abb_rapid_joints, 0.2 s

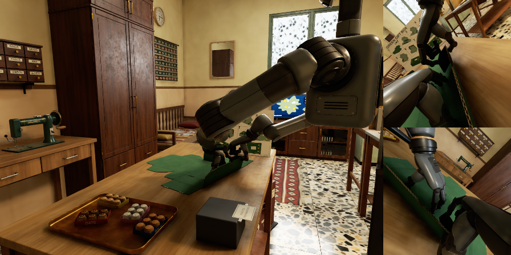R joints 21 56 -62 120 4 -57 70, 490 -122 55, 8 2 -100, 98 20 8, 27, tips 17 17 108, 27 77 109, 6 43 74, -13 40 65. L joints 48 40 -73 94 70 -37 -22, 528 -10 16, 7 -2 -100, -18 98 -3, 96, tips 17 13 121, 29 -106 123, 6 -108 125, -18 -107 121. Torso joints 694. Camera -72 909 400, 62 -77 -15, -78 -63 -1
T_ROB_R: MoveAbsJ [20.5,55.6,-62.0,120.1,3.6,-57.3,69.5], vmax, fine, tool0;
T_ROB_R: g_MoveTo 26.7;
T_ROB_R: Set_thumb [16.9,16.9,107.7];
T_ROB_R: Set_index [26.7,76.8,109.1];
T_ROB_R: Set_middle [5.6,43.4,74.0];
T_ROB_R: Set_ring [-13.1,40.1,65.4];
T_ROB_L: MoveAbsJ [48.4,39.8,-73.4,94.3,70.1,-37.4,-21.9], vmax, fine, tool0;
T_ROB_L: g_MoveTo 96.0;
T_ROB_L: Set_thumb [17.1,12.7,121.4];
T_ROB_L: Set_index [29.1,-106.2,123.4];
T_ROB_L: Set_middle [5.6,-107.7,124.6];
T_ROB_L: Set_ring [-18.0,-107.1,121.0];
Set_torso [693.9];

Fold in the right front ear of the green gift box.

T_ROB_R: MoveAbsJ [20.9,55.7,-61.8,120.1,4.4,-57.4,69.2], vmax, fine, tool0;
T_ROB_R: g_MoveTo 6.6;
T_ROB_R: Set_thumb [18.9,32.9,104.7];
T_ROB_R: Set_index [25.7,60.8,104.1];
T_ROB_R: Set_middle [5.6,43.5,71.7];
T_ROB_R: Set_ring [-13.1,40.1,62.4];
T_ROB_L: MoveAbsJ [48.5,38.7,-74.3,92.3,70.3,-38.4,-22.0], vmax, fine, tool0;
T_ROB_L: g_MoveTo 88.1;
T_ROB_L: Set_thumb [18.0,8.2,122.4];
T_ROB_L: Set_index [29.1,-105.8,124.2];
T_ROB_L: Set_middle [5.6,-90.8,126.6];
